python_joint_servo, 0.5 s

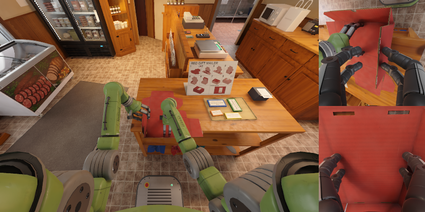R joints -19 -12 66 45 43 -123 -118, 485 -54 875, 0 0 -100, -100 0 0, 121, tips 19 -69 146, 18 68 146, -18 68 146, -18 -68 146. L joints 2 -26 96 43 85 -143 -25, 473 96 1032, 1 -45 -89, 1 89 -45, 39, tips 19 27 147, 18 -28 146, -18 -28 146, -18 28 146. Torso joints 761. Base. Head 0 52. Camera 105 0 1601, 62 0 -78, 0 -100 0
right.servo_j([-0.339, -0.208, 1.157, 0.782, 0.747, -2.144, -2.057])
right.gripper.move(0.121)
right.move_thumb(0.019, -0.069, 0.146)
right.move_index(0.018, 0.068, 0.146)
right.move_middle(-0.018, 0.068, 0.146)
right.move_ring(-0.018, -0.068, 0.146)
left.servo_j([0.032, -0.450, 1.672, 0.743, 1.489, -2.501, -0.439])
left.gripper.move(0.039)
left.move_thumb(0.019, 0.027, 0.147)
left.move_index(0.018, -0.028, 0.146)
left.move_middle(-0.018, -0.028, 0.146)
left.move_ring(-0.018, 0.028, 0.146)
torso.move(0.761)
base.move(0.000, 0.000, 0.000)
head.move(0.000, 0.902)

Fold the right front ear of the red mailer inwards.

right.servo_j([-0.340, -0.210, 1.133, 0.786, 0.726, -2.117, -2.068])
right.gripper.move(0.106)
right.move_thumb(0.018, -0.067, 0.147)
right.move_index(0.018, 0.063, 0.148)
right.move_middle(-0.018, 0.067, 0.148)
right.move_ring(-0.018, -0.067, 0.147)
left.servo_j([0.367, -0.464, 1.679, 0.714, 1.693, -2.563, -0.628])
left.move_thumb(0.019, 0.028, 0.146)
left.move_index(0.018, -0.029, 0.147)
